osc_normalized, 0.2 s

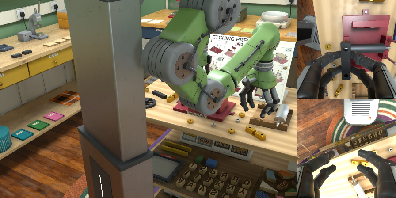R 346 -188 184, 0 0 -100, -3 100 0, 48, tips 18 -32 146, 18 32 147, -18 32 146, -18 -32 147. L 401 155 152, -1 0 -100, 94 34 -1, 13, tips 19 13 146, 18 -16 146, -18 -15 146, -18 14 145. Base. Camera -522 -784 715, 51 74 -43, 81 -59 -4

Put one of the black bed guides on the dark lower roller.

[0.000, 0.000, 0.000, 0.000, 0.000, 0.000, 0.24, 0.000, 0.000, 0.000, 0.000, 0.000, 0.000, 0.000, 0.000, 0.000, 0.000, 0.000, 0.000, -0.001, 0.002, -0.028, 0.000, 0.000, 0.000, 1.00, 0.000, 0.000, 0.000, 0.000, 0.000, 0.000, 0.000, 0.000, 0.000, 0.000, 0.000, 0.000, 0.000, 0.000, 0.000]
